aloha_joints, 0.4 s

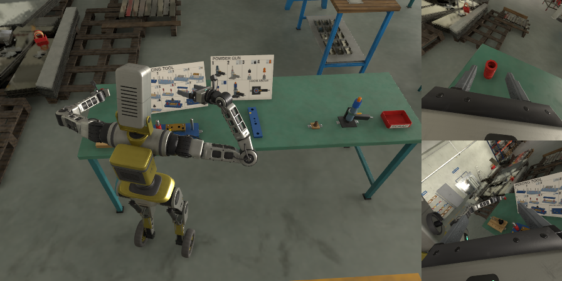R joints 25 79 28 130 -41 59 11, 289 -181 501, 37 91 -20, 83 -42 -36, 110. L joints 53 68 -72 81 16 -41 -98, 580 537 83, 73 43 -53, 51 -86 1, 64. Torso joints 470. Base. Camera -762 -533 1518, 60 14 -79, 22 -98 -1
[0.918, 1.179, -1.251, 1.414, 0.285, -0.715, -1.709, 0.58, 0.441, 1.385, 0.491, 2.267, -0.712, 1.028, 0.185, 1.00, 0.470, 0.000, 0.000, 0.000]

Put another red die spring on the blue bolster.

[0.912, 1.167, -1.250, 1.391, 0.270, -0.702, -1.699, 0.59, 0.442, 1.386, 0.490, 2.267, -0.711, 1.027, 0.184, 1.00, 0.469, 0.000, 0.000, 0.000]
